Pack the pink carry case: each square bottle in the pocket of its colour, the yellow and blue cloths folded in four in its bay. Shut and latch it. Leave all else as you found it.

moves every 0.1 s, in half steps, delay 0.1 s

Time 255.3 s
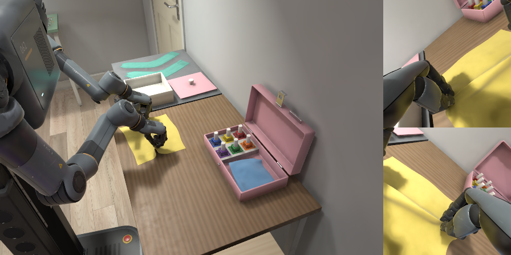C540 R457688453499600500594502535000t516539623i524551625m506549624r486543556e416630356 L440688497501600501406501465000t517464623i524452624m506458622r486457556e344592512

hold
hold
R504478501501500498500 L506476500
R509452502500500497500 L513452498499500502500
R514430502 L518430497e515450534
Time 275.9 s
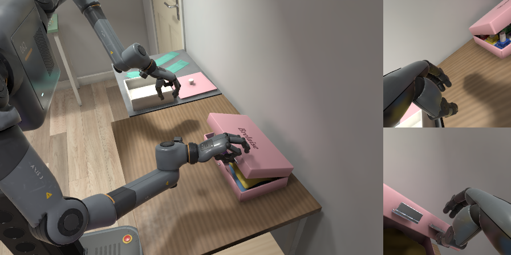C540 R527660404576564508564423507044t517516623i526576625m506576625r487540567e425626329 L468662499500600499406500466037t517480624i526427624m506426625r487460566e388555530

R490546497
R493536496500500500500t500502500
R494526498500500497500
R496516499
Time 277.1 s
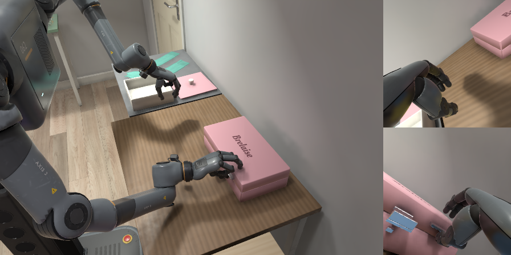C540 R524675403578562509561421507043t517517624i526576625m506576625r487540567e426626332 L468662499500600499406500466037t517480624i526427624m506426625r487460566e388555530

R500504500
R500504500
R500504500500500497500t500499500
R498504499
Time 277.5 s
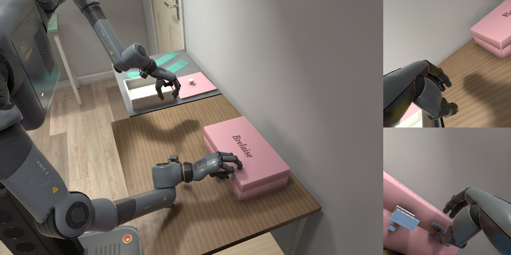C540 R524676403579561509561421507042t517518624i526576625m506576625r487540567e427626333 L468662499500600499406500466037t517480624i526427624m506426625r487460566e388555530

R497504497
R493504496
R488500495500500503500
R481490494500500506500
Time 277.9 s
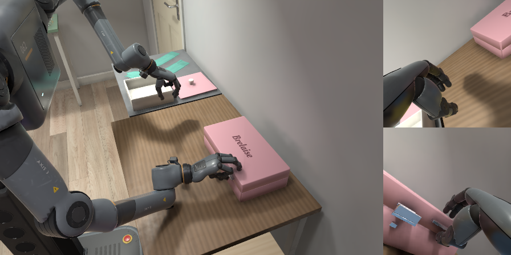C540 R523677403579560509560420507043t517517624i526576625m506576625r487540567e426626333 L468662499500600499406500466037t517480624i526427624m506426625r487460566e388555530

R477482490498500509500
R484470491497500516500
R494464495499500520500
R498474499500500513500
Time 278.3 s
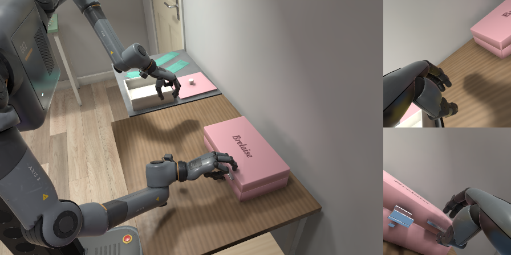C540 R519672401573568508568427508043t517517624i526576625m506576625r487540567e419627326 L467662498500600499406500466037t517480624i526427624m506426625r487460566e388555530

hold
hold
hold
R491500516499500502500t500503500i500497500m500497500
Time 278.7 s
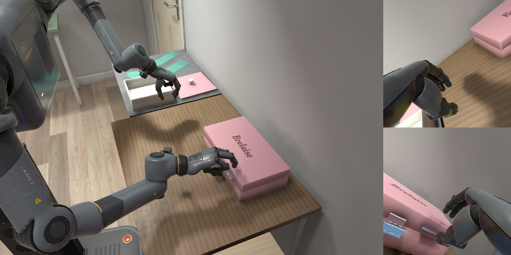C540 R519670401570571508570429508043t517517624i526576625m506576625r487540567e419627326 L468662499500600499406500466037t517480624i526427624m506426625r487460566e388555530

R481502531499500504500t500505500i500495500m500495500
R477504539500500506500t500505500m500495500
R476504540499500504500t500505500i500495500m500495500
R476502540499500504500t500504500i500495500m500495500
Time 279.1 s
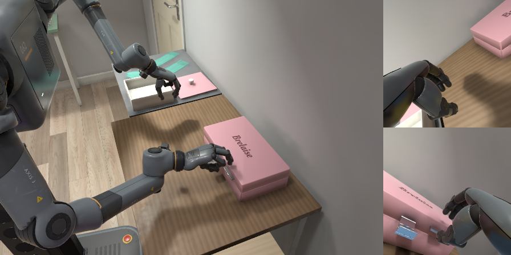C540 R515671408568573508572432508034t517522624i526572625m506572625r487540567e417629331 L467662499500600499406500466037t517480624i526427624m506426625r487460566e388555530

R476504540500500506500t500504500i500495500m500495500
R476504540500500506500t500504500i500495500m500495500
R477504539499500504500t500504500i500495500m500495500
R482508530499500504500t500504500i500495500m500495500
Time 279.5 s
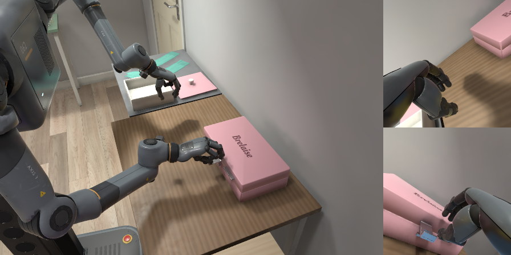C540 R509672416565576507575434508023t517526624i525566625m506566625r487540567e415630338 L468662499500600499406500466037t517480624i526427624m506426625r487460566e388555530

R489516519t500505500i500495500m500494500
R494520510t500505500i500495500m500494500
R497520503t500505500i500495500m500494500
R500520500t500505500i499495500m500494500
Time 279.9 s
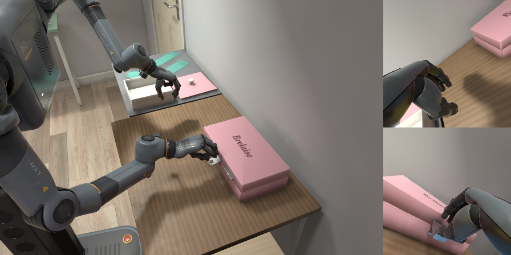C540 R507675420564576507576436508012t517531624i525561625m506560625r487540567e415630340 L467662499500600499406500466037t517480624i526427624m506426625r487460566e388555530

R500520500t500505500i499495500m500494500
R498520499t500505500i499494500m500495500
R498520499t500505500
R500520500t500505500
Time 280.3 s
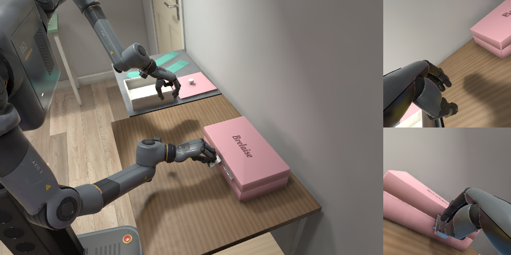C540 R507680420564576507576435508000t517538624i524554625m506552625r487540567e416630342 L468662499500600499406500466037t517480624i526427624m506426625r487460566e388555530

R500520500t500504499i500497499m500498499r500500499
R503518500t500505498i500496498m500497498r500500497
R506516502t500502499i500497499m500498499
R510514503t501513495i499491497m500494497r500500497
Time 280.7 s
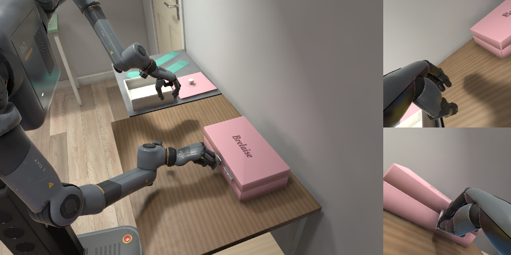C540 R507684420564576507576435508000t517541623i524552625m506551625r487540566e417630343 L468662499500600499406500466037t517480624i526427624m506426625r487460566e388555530

R510512503t503524489i499486494m500489494r500500497
R510510503t504529485i499484492m500487492r500500497
R507506504r500500497
R506504502t505527487r500500497
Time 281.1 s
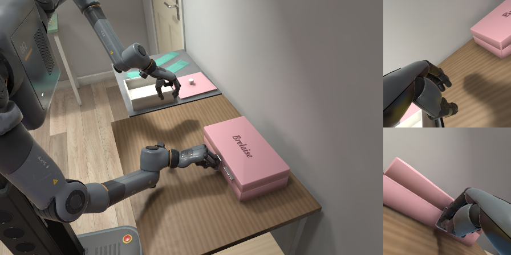C540 R509687421564576507576435508000t516543622i524551625m506548623r487540562e420630345 L468662499500600499406500466037t517480624i526427624m506426625r487460566e388555530

hold
Rr500501497
Rt504523489i499485494m500490494
Rt502515493i499490496m500495497r500501497
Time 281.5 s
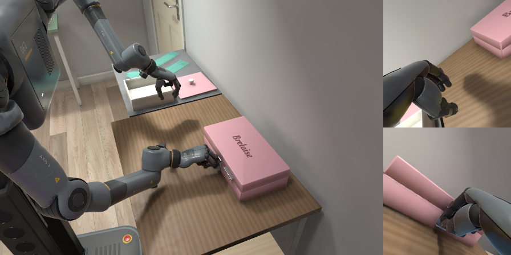C540 R510687421564576507576436508000t516545622i524552625m506548623r487540559e420630346 L468662499500600499406500466037t517480624i526427624m506426625r487460566e388555530

Rt501506497i500494498m500499499
Rt500498499i500499499m500502501r500501498
Ri500499500m500502501r500502500
R498500499t500499500r500501502
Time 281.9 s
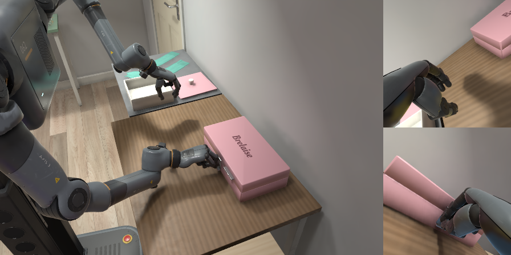C540 R510687421564576507576436508000t516542622i524552625m506549624r487542556e420630346 L468662499500600499406500466037t517480624i526427624m506426625r487460566e388555530

R484496494t499495500i500504500m500506501r500499504
R471490488t499487501i501513501m500513501r500499505
R466486479499500502500t500482501i501516501m500517501r500500507
R468480470500500503500i501515500m500516500r500499506
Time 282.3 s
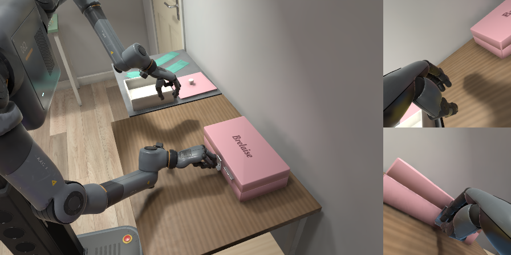C540 R506686420564577507576436509009t516534623i525560626m506558625r487542560e416630341 L468662499500600499406500466037t517480624i526427624m506426625r487460566e388555530

R474466454499498507500m500509500r500499505
R481452439498496511500e463492426
R487446429498496514500e466484423
R491444424498498514500t501500500
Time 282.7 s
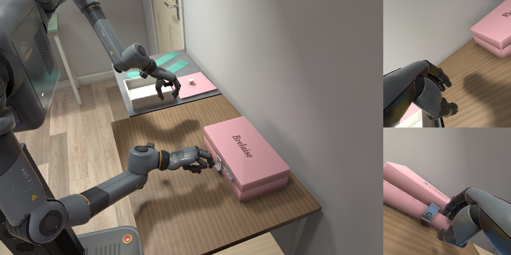C540 R501679410559580507580440510031t516523623i526571625m506570625r487541566e409630331 L468662499500600499406500466037t517480624i526427624m506426625r487460566e388555530

R491442424497496513500t501501500i500499499
R490442426497496513500
R492442427498498514500i500499500e482466429
R493446428500498513500e490460431
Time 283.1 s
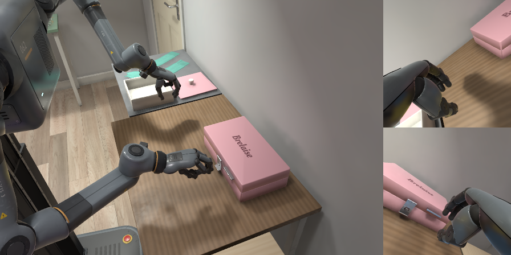C540 R498666394549587508585450514031t517523623i526570624m506570625r487541566e402624315 L468662499500600499406500466037t517480624i526427624m506426625r487460566e388555530

R494456442499498510500
R496470462498498506500
R498486480497500503500
hold
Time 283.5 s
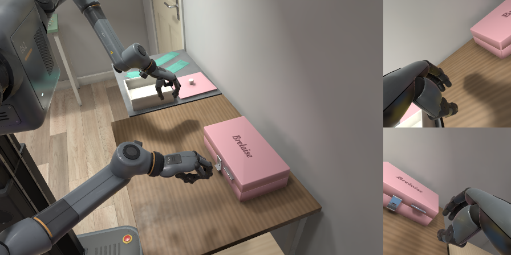C540 R496657381542590508589457516030t517523623i526570625m506570625r487541566e400617302 L468662498500600499406500466037t517480624i526427624m506426625r487460566e388555530

hold
hold
R500498500
hold
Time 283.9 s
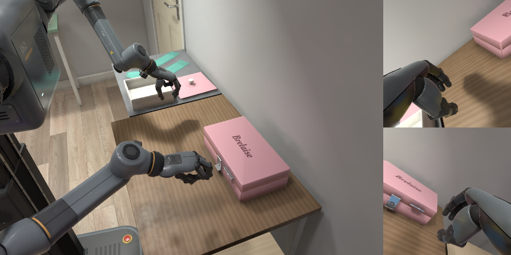C540 R496656381542591507589458516030t517523623i526570625m506570625r487541566e400616302 L468662499500600499406500466037t517480624i526427624m506426625r487460566e388555530

hold
hold
hold
hold
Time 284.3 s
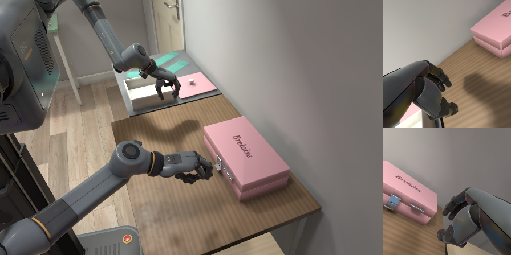C540 R496656381542591507589458516030t517523623i526570625m506570625r487541566e400616302 L468662499500600499406500466037t517480624i526427624m506426625r487460566e388555530

hold
hold
hold
hold
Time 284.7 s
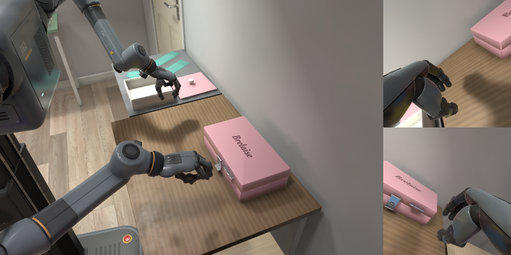C540 R496656381542591507589457516030t517523623i526570625m506570625r487541566e400616302 L468662499500600499406500466037t517480624i526427624m506426625r487460566e388555530

done
